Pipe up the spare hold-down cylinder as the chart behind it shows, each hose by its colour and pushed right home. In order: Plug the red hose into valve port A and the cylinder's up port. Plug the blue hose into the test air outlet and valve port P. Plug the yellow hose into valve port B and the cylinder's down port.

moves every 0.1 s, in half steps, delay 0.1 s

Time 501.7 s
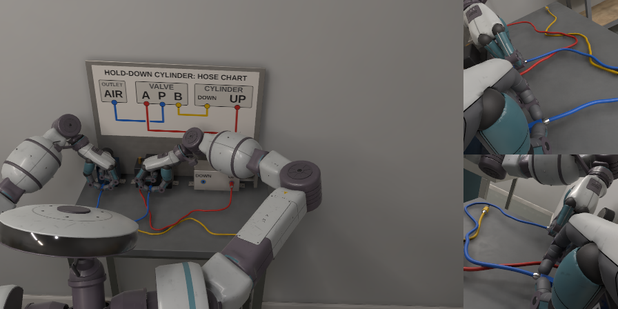C533 R438739553474594479403474500000t524545633i527570636m509556581e557682493 L396740553500598479400501501000t525456633i528430636m509445580e326724475

R499504520t504525486i506475481m500500499e485516514 L501502520t503475485i505525481m500500499e516494509
R500500518497500500500e489520509 L500500516499500502500e512486510
R501500514t503526485i506474480e493520508 L501500511t504474484i506526480
R501500514e497512503 L502500510
Rt503527483i506473479m500500499
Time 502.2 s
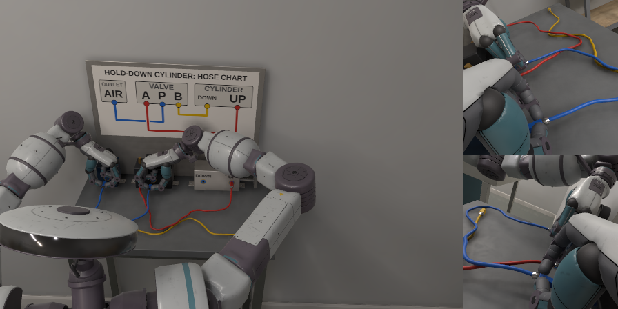C533 R438740555475594476403474500000t526545634i527570636m509555580e554686495 L397740556500597477400500501000t525456633i527430636m509445580e330722477

Lt503473483i506527479
hold
hold
hold
hold
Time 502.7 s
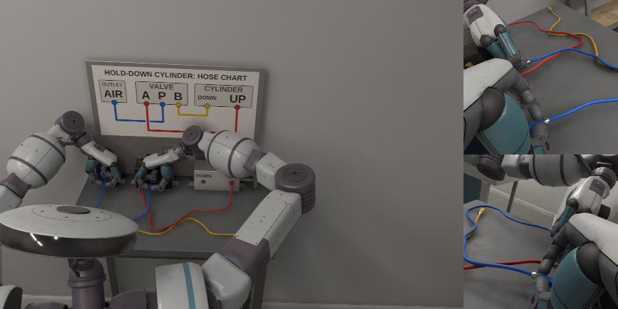C533 R438740555474594476404474500000t527545634i528570636m509555579e555686495 L397740557500597477400500501000t525456633i528430636m509445580e330722477

L500502503
R502502510
R502502504
R501500496
R499500492
R499500489
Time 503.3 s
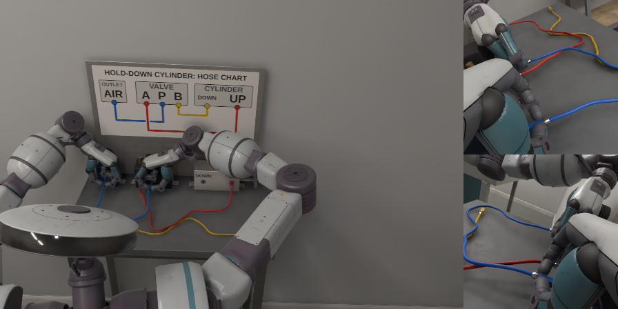C533 R438740555474594476404474500000t526545634i527570636m509555579e556686494 L397740557500597477400500501000t525456633i528430636m509445579e330722477

hold
hold
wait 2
R501500498
hold
R500498497
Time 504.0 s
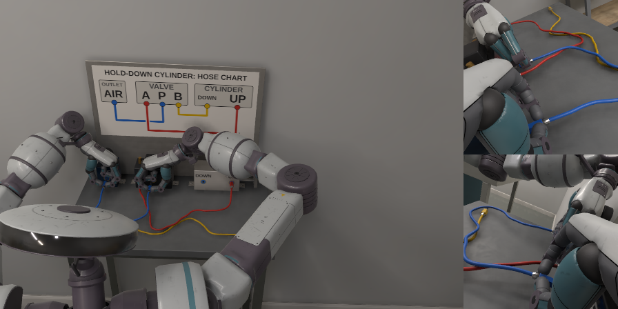C533 R438740553474594476404474500000t526545634i527570636m509555579e556686494 L397740557500597478400500501000t525456633i528430636m509445579e330722477

hold
R500500500
hold
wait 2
Rt502527484i506473478
hold
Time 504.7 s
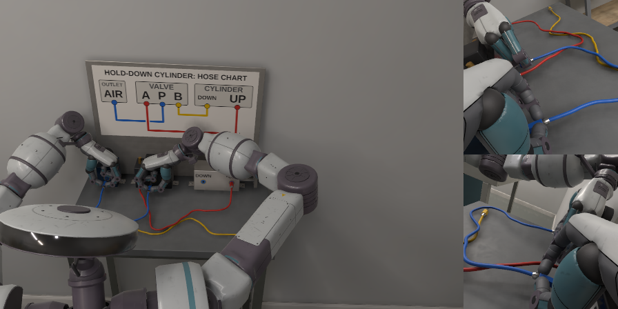C533 R438740553474594476404474500000t525545634i527570636m509555579e556685494 L397740557500597478400500501000t525456633i528430636m509445580e330722477

R503498503501500498500
R506496508503498500500
R505496512504498501500
R501498514503500500500
R500500513503502500500
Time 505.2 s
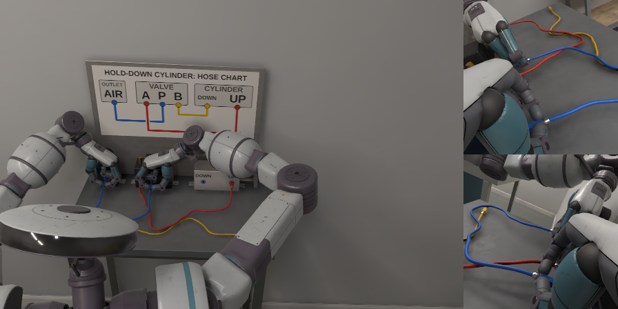C533 R439739555475594478403474499000t525545634i527570636m509555579e556685494 L397740557500597478400500501000t525456633i528430636m509445579e330722477

R499500510
R499498507
hold
hold
hold
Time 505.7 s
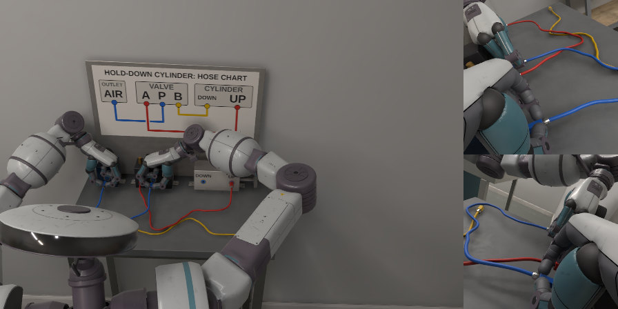C533 R439739557474594479403474500000t525545634i527570636m509555579e555685494 L397740557500597478400500501000t525456633i528430636m509445579e330722477

hold
hold
R500498503517504499500 L500500503516500500500
R500496506533508499500 L500498506533500499500
R502492504538508501500 L500494503538502499500
R503492508538508501500 L499494504538500499500
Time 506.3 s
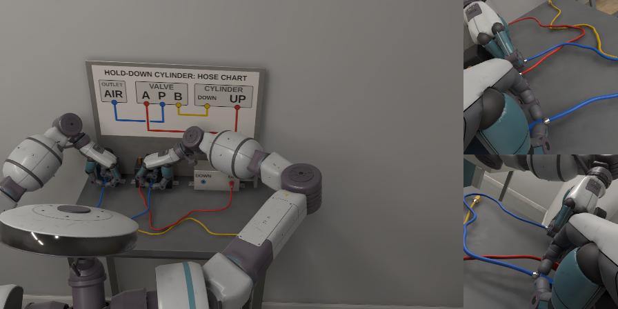C533 R438739558474597497403474499000t525544634i528570636m509555579e560683490 L396740558500600496400500501000t525456634i528430636m509445579e324725473

R503494508538510501500 L499494507540500500500
R502496507538510501500 L500494506540500500500
R500494506538510501500 L500494506541500498500e459520465
R500496500538510501500 L502496504541500498500
R502494501538510501500 L500494500541500498500
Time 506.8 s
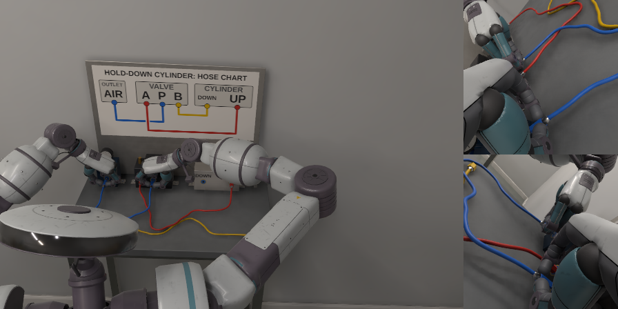C533 R439739560475591532403474499000t525543635i528570636m509555579e568678483 L397740560500595531400500501000t526456634i528430636m509445579e313731464

R500494503537510500500 L499496502538500499500
R502494504530508502500t502529481 L500498500533502499500
R502494504523504501500 L499496502524502500500
R502496504518504500500e497466492 L500496503520500499500
R502496504518504500500 L500498503520500499500
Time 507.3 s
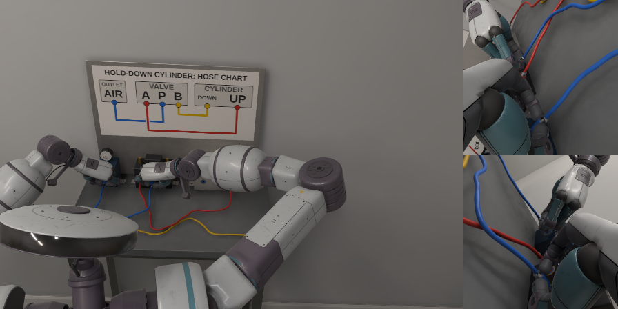C533 R439738561478581555403474499000t526543636i528570636m509555579e569668479 L397739561501584554400500501000t526457635i528430636m509445579e307737456

R502494507514504499500 L499500507516500500500
R504496517 L498500514
R505496525e495504506 L496502523
R505496531e492498506 L495502530t501470480i505526481m500499499
R505498536t501531479i505474482e489490506 L494504534
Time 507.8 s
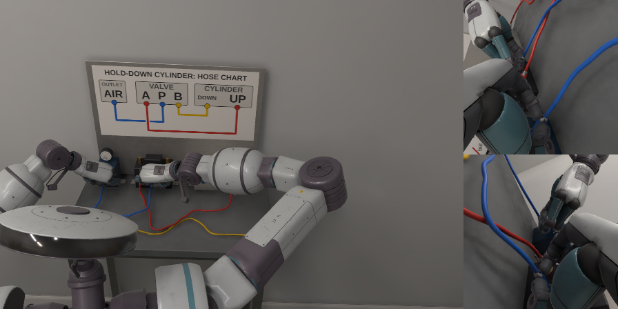C533 R439738562479578559403474499000t529542635i528570635m509555579e569669479 L397739562501580560400500502000t529457634i528430635m509444579e307739455

R506500539 L492506533
R507500535502502501500 L493506526
hold
hold
R502500513t498523486i504479486
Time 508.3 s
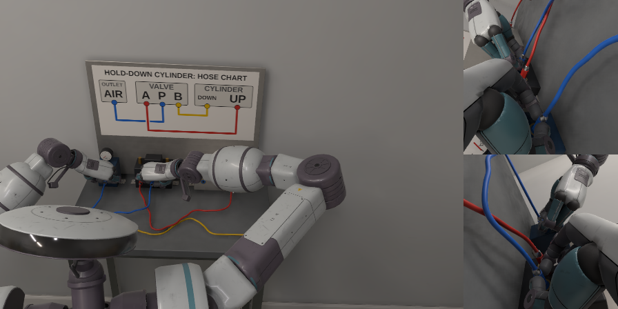C533 R439738565478577560404474498000t531543634i528570636m509555579e568667480 L397739565502580560400500502000t529457634i528430635m509444579e308739456

R500500503t499508496i501492496
R500500503t500499500i501500500
Ri500501500
R499500504t500499500
R499504502t500500499i500501499
